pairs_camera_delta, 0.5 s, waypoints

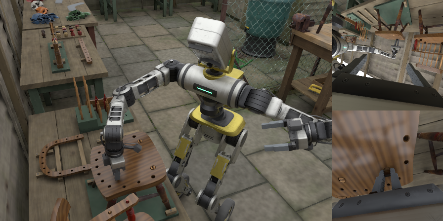R -194 251 1053, -5 82 57, 39 54 -74, 17. L 352 91 945, -93 14 34, -21 56 -80, 110. Base. Camera 1089, 3 -81 -58

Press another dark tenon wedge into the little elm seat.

R: position x=-1 y=-6 z=-2 rotation rx=+0.0 ry=-0.1 rz=+0.1 grip=+17 | L: position x=+0 y=+0 z=+0
